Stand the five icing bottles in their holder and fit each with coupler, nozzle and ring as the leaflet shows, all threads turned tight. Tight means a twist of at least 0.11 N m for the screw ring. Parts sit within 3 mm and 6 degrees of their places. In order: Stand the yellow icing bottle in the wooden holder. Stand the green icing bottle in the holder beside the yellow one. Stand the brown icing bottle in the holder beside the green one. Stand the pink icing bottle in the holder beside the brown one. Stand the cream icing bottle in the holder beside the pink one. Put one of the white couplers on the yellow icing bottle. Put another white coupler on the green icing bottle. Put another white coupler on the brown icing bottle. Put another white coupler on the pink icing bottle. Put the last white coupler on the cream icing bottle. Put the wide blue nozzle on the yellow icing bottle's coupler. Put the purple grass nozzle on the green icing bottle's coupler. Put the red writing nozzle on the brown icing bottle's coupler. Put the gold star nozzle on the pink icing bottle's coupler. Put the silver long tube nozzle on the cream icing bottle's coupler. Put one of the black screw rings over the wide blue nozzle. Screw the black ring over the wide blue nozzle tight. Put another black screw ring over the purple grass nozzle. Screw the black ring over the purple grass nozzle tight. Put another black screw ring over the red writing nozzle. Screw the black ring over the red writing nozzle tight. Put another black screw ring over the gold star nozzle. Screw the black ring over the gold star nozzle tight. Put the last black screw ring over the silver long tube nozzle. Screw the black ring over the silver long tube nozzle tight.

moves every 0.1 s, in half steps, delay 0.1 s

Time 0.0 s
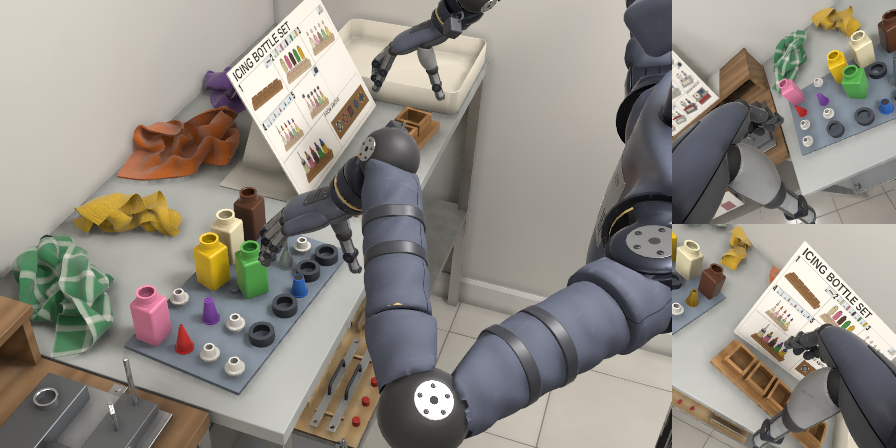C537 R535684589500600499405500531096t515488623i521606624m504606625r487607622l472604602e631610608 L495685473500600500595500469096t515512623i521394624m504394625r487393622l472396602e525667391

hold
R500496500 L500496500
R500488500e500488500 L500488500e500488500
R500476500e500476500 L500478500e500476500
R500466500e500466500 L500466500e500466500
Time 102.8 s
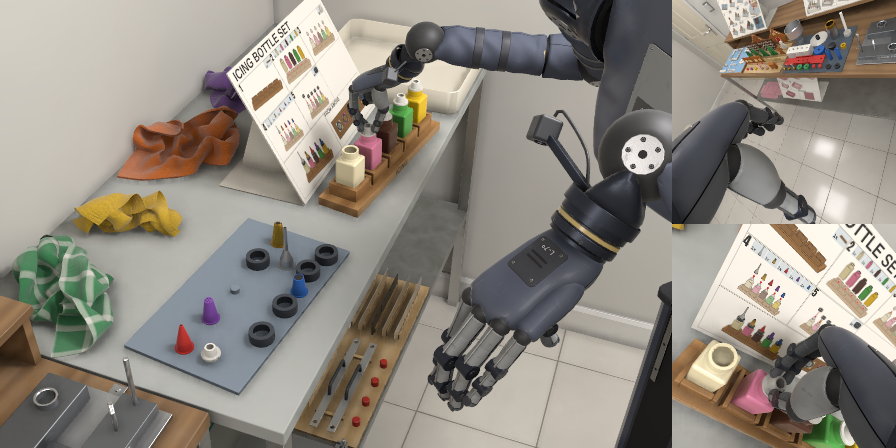C537 R517713607500600500413500550010t515532625i524557626m506558625r490543556l478541551e618665582 L539637383500600500590500544096t515512623i521394624m504394625r487393622l472396602e619620344

R500502500t501511497i498492497m500497499
hold
Rt501508498i498494498m500498499
R500500500t501503499i500498499m500499499
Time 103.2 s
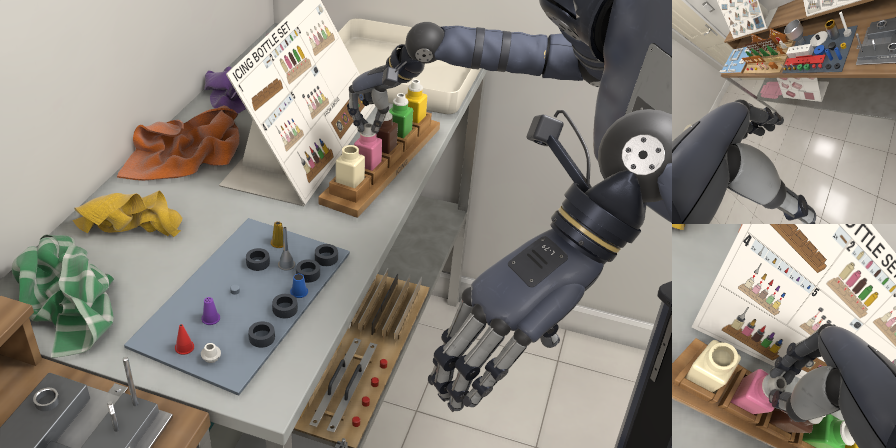C537 R517713607500600500413500550011t514532625i524557626m506558625r490543556l478541551e618665582 L539638383500600500590500544096t515512623i521394624m504394625r487393622l472396602e619620344

R500498500t501499500i501501500m500501500
Rt501498500i500502500m500502500
Rt500497500i500503500m500504500
Rt500496500i500504500m500505500
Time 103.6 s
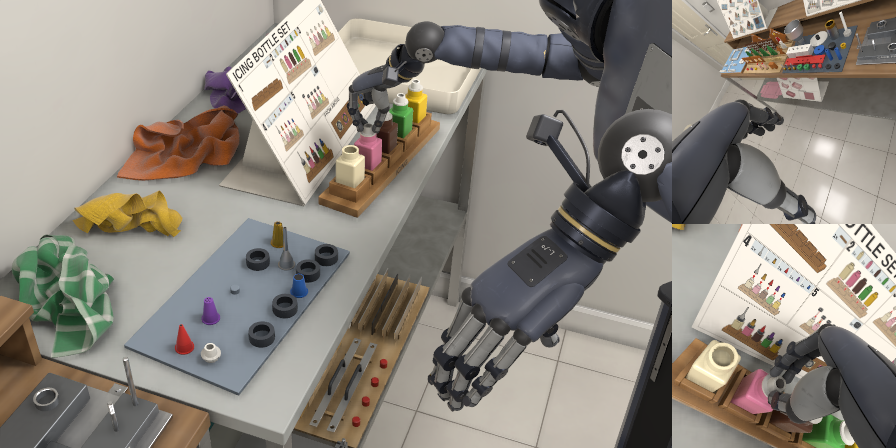C537 R517713607500600500413500550015t514530625i524559626m506560625r490543556l478541551e618665582 L539638383500600500590500544096t515512623i521394624m504394625r487393622l472396602e619620344

Rt500490499i500514499m500511500r500498504l500500503
Rt501493499i499512499r500499503l500499503
R498496499r500498507l501498506
R495484490t501500500i499502500r500499504
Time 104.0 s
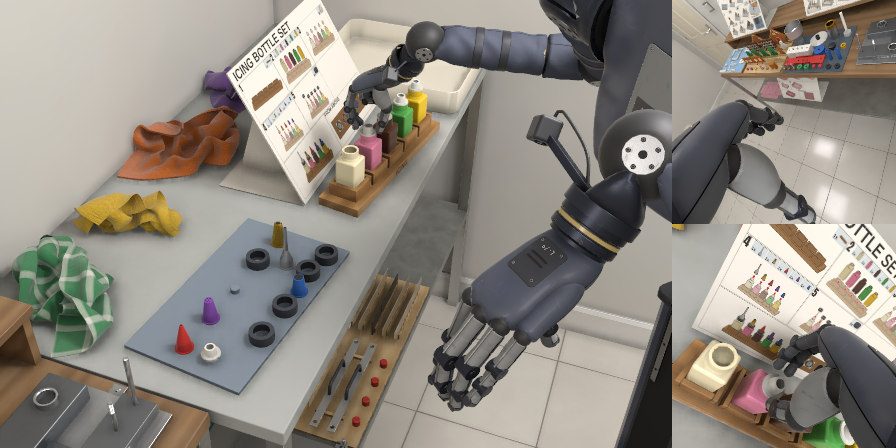C537 R517713607500600500413500550035t515522624i524571625m506571625r490542560l478540554e618665582 L539638383500600500590500544096t515512623i521394624m504394625r487393622l472396602e619620344

R486474473498498499500r500500504l500500503
R472478447500494500500r500500502l500500502
R460486424500490500500r500500502l500500502
R454498411500488500500r500500502
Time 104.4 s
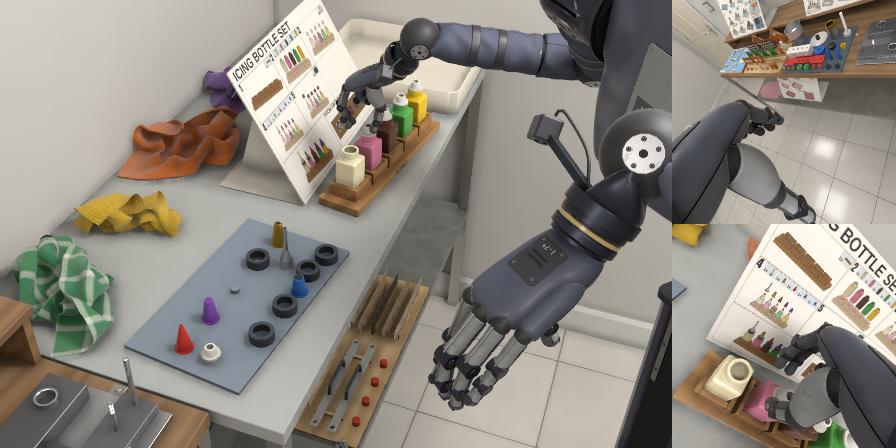C537 R512708596500600500411500546034t515522624i523571625m506571625r490541564l478539558e614666582 L539637383500600500590500544096t515512623i521394624m504394625r487393622l472396602e619620344

R452506407500486500500r500500502
R454512408500484500500r500499501
R454512408500484500500r500499501
R453514409498484499500e442520495
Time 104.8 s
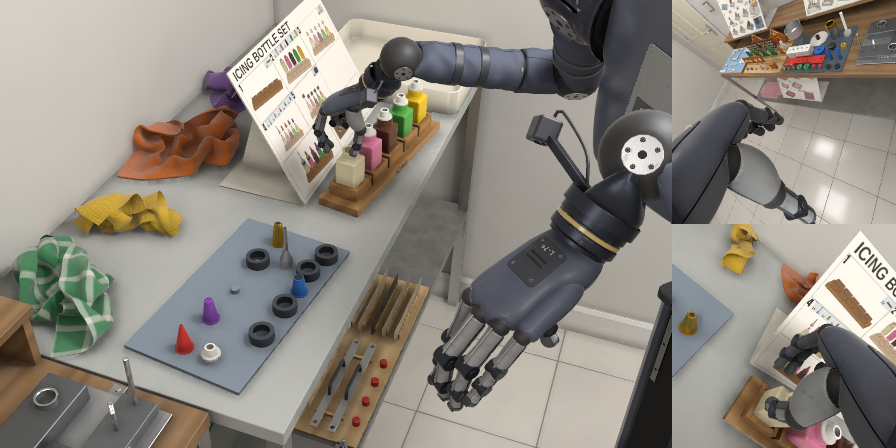C537 R502710576500600500407500536034t515522624i523571625m506571625r490540566l478539559e603672581 L539637383500600500590500544096t515512623i521394624m504394625r487393622l472396602e618620344

R451514408498484499500e440518494
R454514408500482500500
R454514408499482502500
R454514408499482502500
